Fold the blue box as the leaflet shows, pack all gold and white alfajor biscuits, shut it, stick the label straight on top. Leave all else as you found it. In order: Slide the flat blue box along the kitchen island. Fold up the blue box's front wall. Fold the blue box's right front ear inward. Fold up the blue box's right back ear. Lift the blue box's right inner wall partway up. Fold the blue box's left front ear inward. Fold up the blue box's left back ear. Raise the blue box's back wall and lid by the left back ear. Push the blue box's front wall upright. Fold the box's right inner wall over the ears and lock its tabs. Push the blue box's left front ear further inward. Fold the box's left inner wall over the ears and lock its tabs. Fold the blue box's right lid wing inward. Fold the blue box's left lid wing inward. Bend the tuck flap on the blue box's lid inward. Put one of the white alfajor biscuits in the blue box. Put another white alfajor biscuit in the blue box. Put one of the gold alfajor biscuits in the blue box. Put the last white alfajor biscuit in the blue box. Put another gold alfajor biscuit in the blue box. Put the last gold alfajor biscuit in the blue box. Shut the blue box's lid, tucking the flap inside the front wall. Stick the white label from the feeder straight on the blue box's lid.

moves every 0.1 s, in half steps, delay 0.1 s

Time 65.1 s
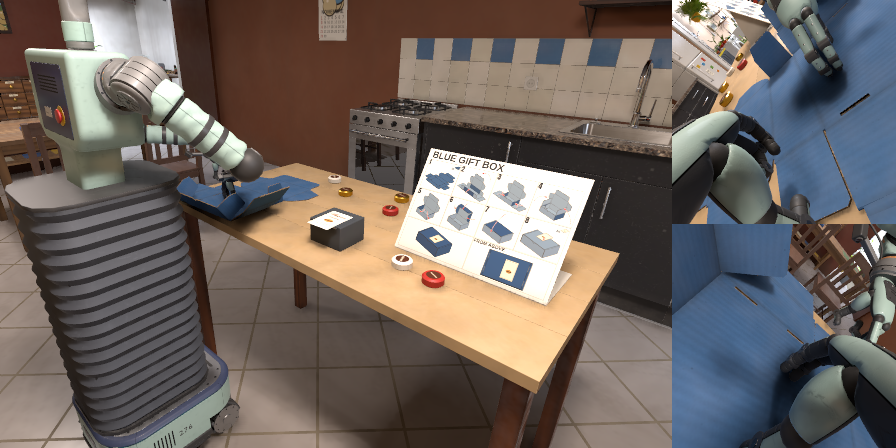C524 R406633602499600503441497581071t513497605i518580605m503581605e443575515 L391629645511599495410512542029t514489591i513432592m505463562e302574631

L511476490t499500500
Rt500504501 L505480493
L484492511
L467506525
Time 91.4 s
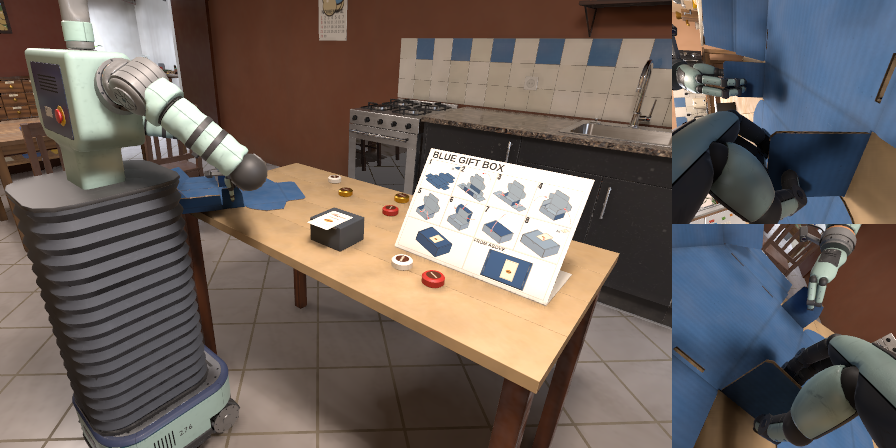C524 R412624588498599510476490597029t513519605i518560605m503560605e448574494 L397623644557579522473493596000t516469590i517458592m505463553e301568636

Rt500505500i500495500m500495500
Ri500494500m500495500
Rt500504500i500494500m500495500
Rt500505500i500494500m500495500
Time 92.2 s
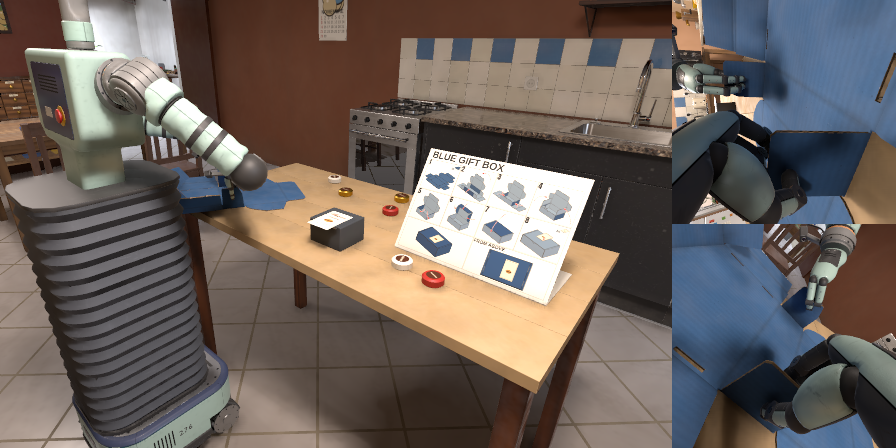C524 R412624588498599510476489597005t513530605i518547606m503548605e448574494 L397623644557579522473493596000t516469590i517458592m505463553e301568636

Rt500506500i500496499m500495500
Rt501507497i499494497m500498498 Lt503489493i501509494
Rt502515494i499491496m500497497
Rt502521490i499489495m500495497
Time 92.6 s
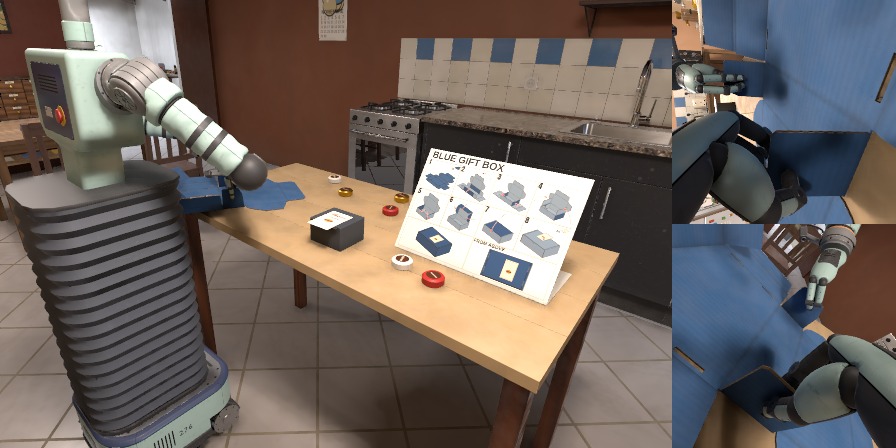C524 R412623588498599510476489597000t513531606i518542606m503544606e448574494 L397623644557579522473493596000t516469590i517458592m505463553e301568636

Ri499490495m500496498
Rt503522491i499488495m501495498
R501496498
R515496500500494500500 L503498497500496500500i502509495
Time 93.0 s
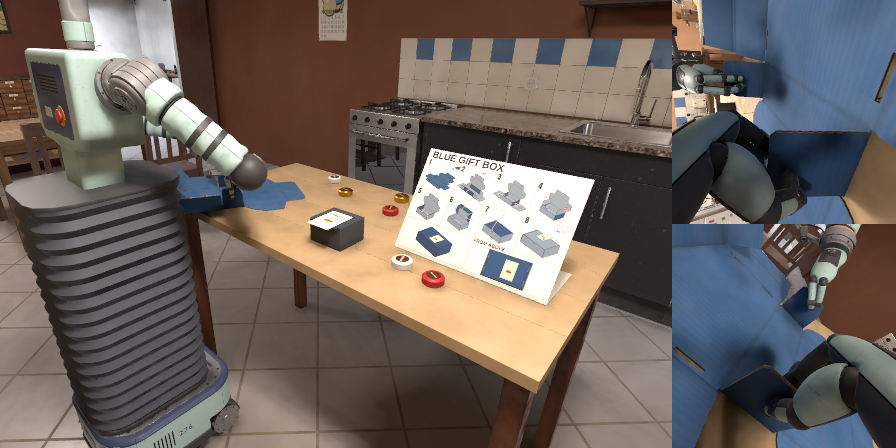C524 R412624588498599510476489597000t512533604i516543606m503544605e448574494 L397623644557579522473493596000t516469589i516457592m505463553e301568636

R530498502500488500500 L507496494499488497500
R543498506500482500500 L510496493499480497500
R557498510498476499500 L512498492500476500500
R565498511498472499500 L516498489500474500500
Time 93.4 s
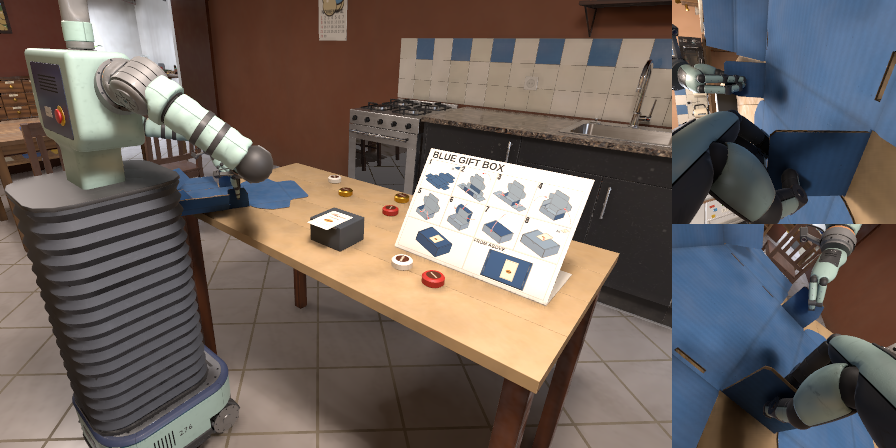C524 R418624589497599510468489594000t511533605i514542605m504544605e453568496 L398623643555579527464493593000t516469589i516457593m505463553e300568635

R568498515500472500500e528448532 L516498488500474500500
R567498516500474500500e513472530 L516498488500472500500
R565496516500474500500 L517498486500472500500
R563496517500472500500 L516498483500474500500
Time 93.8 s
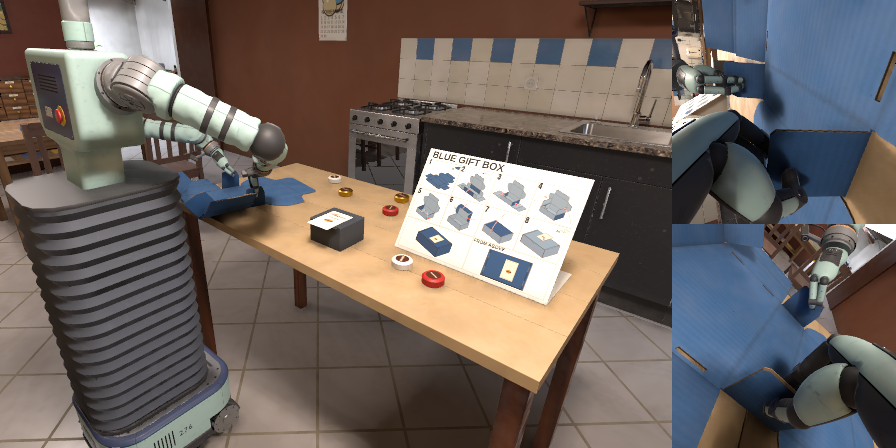C524 R433624592495600509449490585000t511533605i514542605m504544605e459557502 L402623642548579538446493584000t517469589i516457593m505463553e300569635

R559496519500474500500i502486494 L518496484500474500500
R549496517500478500500 L515496485501476498500
R537496514500482500500 L512498488501480498500
R518496508501490498500
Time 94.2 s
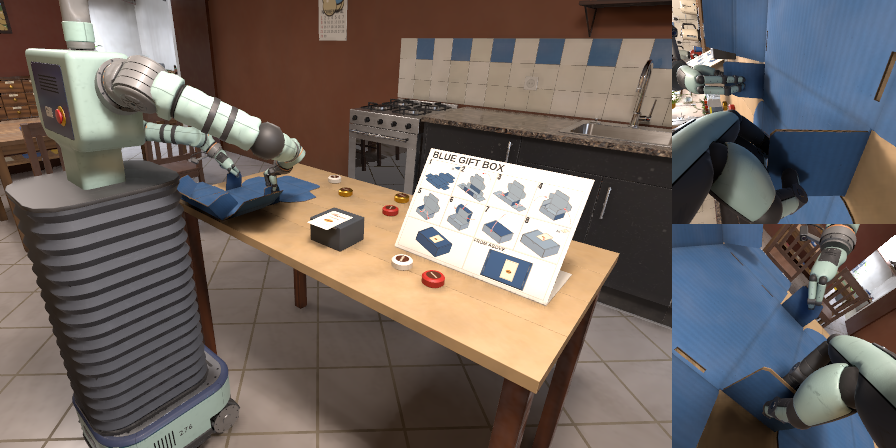C524 R446624596493599508433490574000t512533605i516542605m504544605e457558510 L406623639540579546431493572000t517469589i516457593m505463553e302573632

R504496502t503521491i499487495 L499496497
hold
R499496497500500500500i498488495
Ri495491496
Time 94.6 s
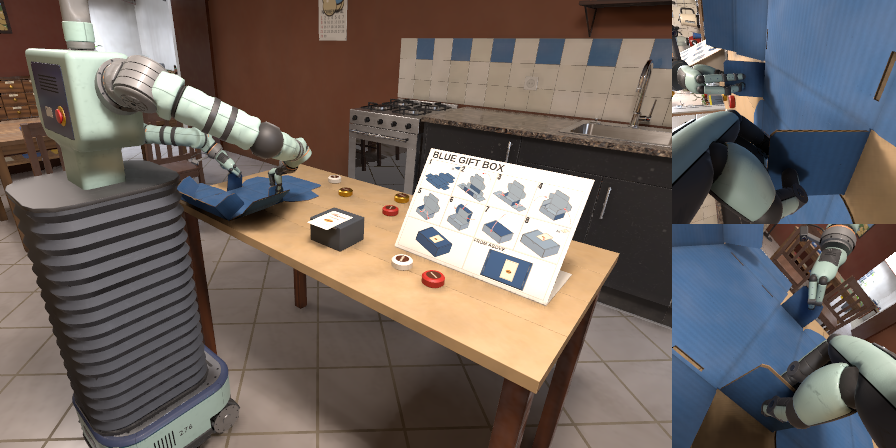C524 R449624598493599508430490571000t514532605i522541605m504544605e456558512 L407623638538579548427493568000t517469589i516457593m505463553e303574631

hold
hold
hold
Rt501522490i496489495
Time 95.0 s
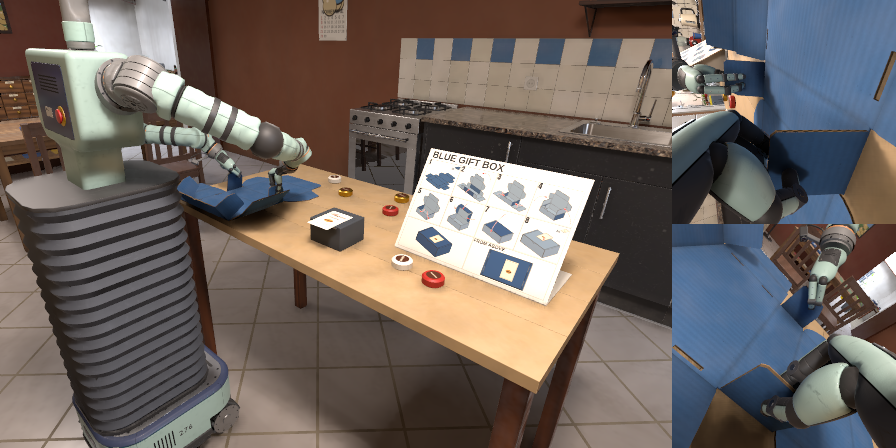C524 R449624597493599508430490571000t514533605i521542606m504544605e457558512 L407623638538579548428493569000t517469589i516457593m505463553e303574631

L498500499
hold
Rt502521491i497487495
hold
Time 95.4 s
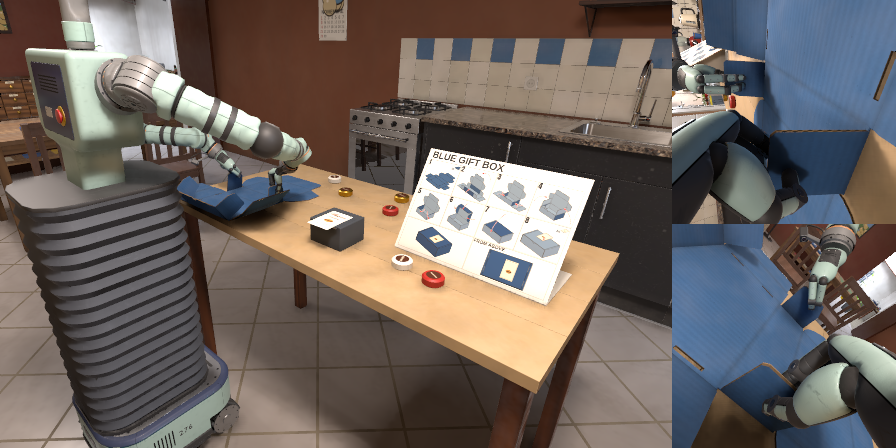C524 R449624597493599508430490571000t513533605i519543606m504545605e456558512 L407623638538579548427493569000t517469589i516457593m505463553e303574631

hold
Rt501511496i500493497m500497499 Lt501494497i501505497
Rt501500500i502500500m500499500 Lt500501500i500501500
Rt501499500i501501500m500501500 Li500499500
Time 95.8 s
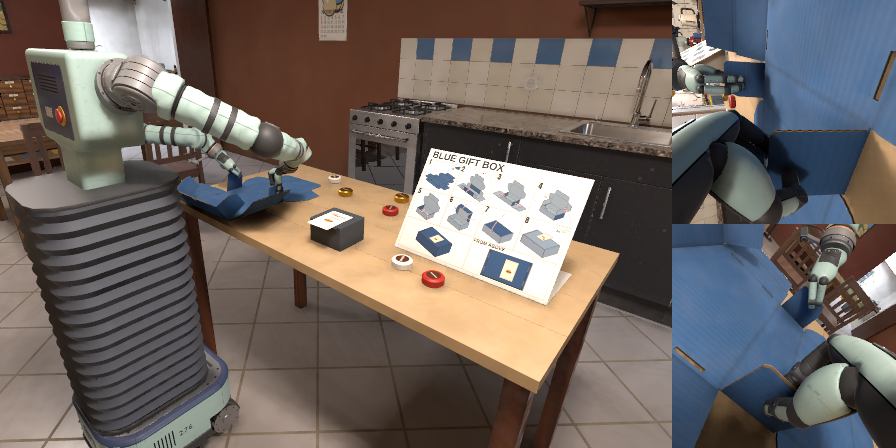C524 R449624597493599508430490571000t512533605i516543606m504545605e456558512 L407623638538579548427493569000t517469589i516457593m505463553e303574631

Rt501499500i501502500m500502500 Lt500502500i499498500
Rt501499500i500502500m500503500 L499498497t501502500i500497500
Rt500498500i501503500m500503500 Lt500503500i499497500
Rt500492500i500510500m500508500 Lt499509501i499489500m500501504
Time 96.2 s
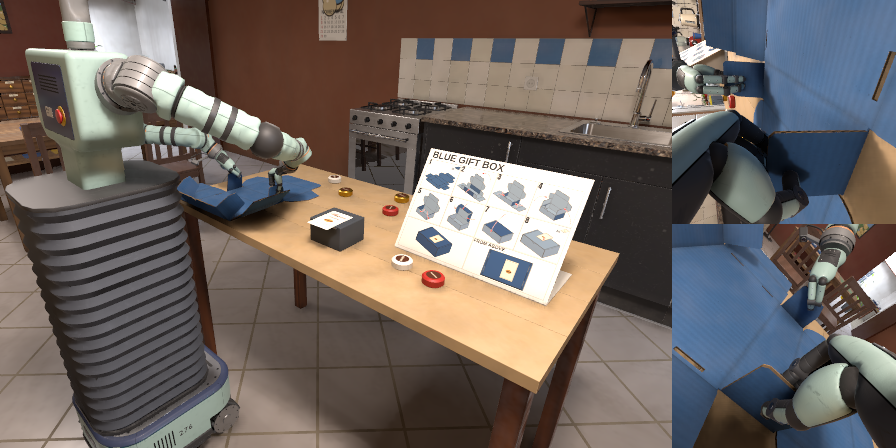C524 R449624597493599508430490571003t513531605i518546606m504547605e456558512 L407623638538579548427493569000t517471589i516455593m505463553e303574631

Rt500488500i500514500m500513500 Lt498507501i499490499m500501505
Rt500484500i500517500m500516500 Lt498504501i499493499m500500509
Rt500482500i500518500m500518500 Lt499499500m500500508
Rt500481499i500518499m500518499 Lm500499507
